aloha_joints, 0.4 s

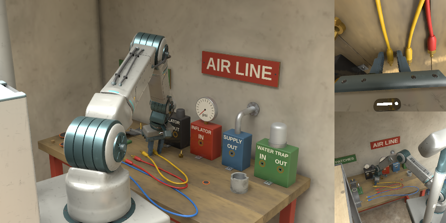R joints -33 62 9 77 6 29 -48, 549 442 14, 5 27 -96, -98 19 0, 29. Torso joints 587. Camera -328 -740 660, 59 74 -31, 78 -62 0
[-0.579, 1.076, 0.156, 1.352, 0.106, 0.511, -0.831, 0.27, 0.587]

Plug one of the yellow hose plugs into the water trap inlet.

[-0.582, 1.080, 0.152, 1.351, 0.108, 0.506, -0.823, 0.00, 0.587]
